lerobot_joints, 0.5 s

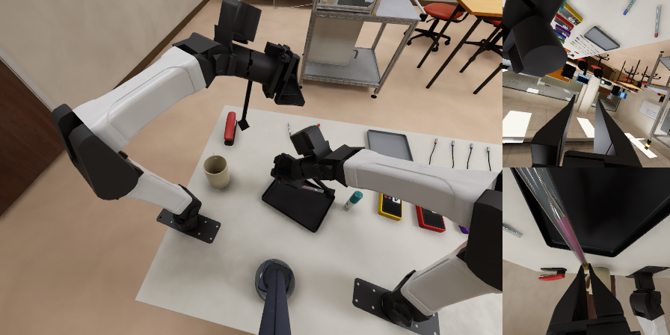R joints 58 9 114 20 76 -38, 272 62 67, 11 63 -77, -97 -10 -22, 10. L joints 20 -18 100 33 51 -6, 346 83 318, 44 -83 -34, 84 52 -18, 36. Camera -93 27 635, 54 22 -81, 37 -93 0
{"right_j1.pos": 57.7, "right_j2.pos": 8.6, "right_j3.pos": 114.2, "right_j4.pos": 19.8, "right_j5.pos": 76.3, "right_j6.pos": -37.7, "right_grip.pos": 13, "left_j1.pos": 20.5, "left_j2.pos": -18.0, "left_j3.pos": 100.3, "left_j4.pos": 33.3, "left_j5.pos": 51.3, "left_j6.pos": -5.8, "left_grip.pos": 48}

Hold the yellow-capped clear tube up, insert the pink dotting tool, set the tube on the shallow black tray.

{"right_j1.pos": 54.2, "right_j2.pos": 14.7, "right_j3.pos": 116.0, "right_j4.pos": 14.9, "right_j5.pos": 69.1, "right_j6.pos": -30.4, "right_grip.pos": 0, "left_j1.pos": 20.5, "left_j2.pos": -18.0, "left_j3.pos": 100.3, "left_j4.pos": 33.3, "left_j5.pos": 51.3, "left_j6.pos": -5.8, "left_grip.pos": 48}
